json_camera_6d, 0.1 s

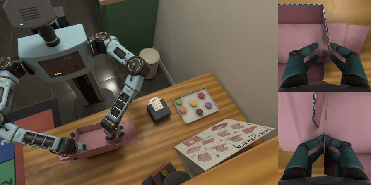R -346 354 923, -1 46 89, 95 -26 15, 0, tips 19 -7 131, 19 6 131, -19 6 130, -19 -7 130. L -146 255 949, -2 46 89, 96 -23 14, 29, tips 18 23 131, 19 -23 131, -19 -23 131, -19 23 131. Base. Camera 1795, 2 -46 -89
{"right": {"position": [-0.346, 0.354, 0.923], "rotation": [-0.297, -0.847, 0.440, 0.955, -0.258, 0.148], "gripper": 0.000, "thumb": [0.019, -0.007, 0.131], "index": [0.019, 0.006, 0.131], "middle": [-0.019, 0.006, 0.130], "ring": [-0.019, -0.007, 0.130]}, "left": {"position": [-0.146, 0.255, 0.949], "rotation": [-0.264, -0.859, 0.439, 0.964, -0.227, 0.136], "gripper": 0.029, "thumb": [0.018, 0.023, 0.131], "index": [0.019, -0.023, 0.131], "middle": [-0.019, -0.023, 0.131], "ring": [-0.019, 0.023, 0.131]}, "base": [0.000, 0.000, 0.000]}

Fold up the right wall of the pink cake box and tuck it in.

{"right": {"position": [-0.347, 0.359, 0.930], "rotation": [-0.299, -0.849, 0.435, 0.954, -0.258, 0.152], "gripper": 0.000, "thumb": [0.018, 0.003, 0.126], "index": [0.019, -0.010, 0.124], "middle": [-0.019, -0.005, 0.125], "ring": [-0.019, 0.006, 0.124]}, "left": {"position": [-0.146, 0.256, 0.949], "rotation": [-0.264, -0.859, 0.439, 0.964, -0.226, 0.137], "gripper": 0.027, "thumb": [0.018, 0.020, 0.131], "index": [0.019, -0.020, 0.131], "middle": [-0.019, -0.021, 0.131], "ring": [-0.019, 0.022, 0.131]}, "base": [0.000, 0.000, 0.000]}
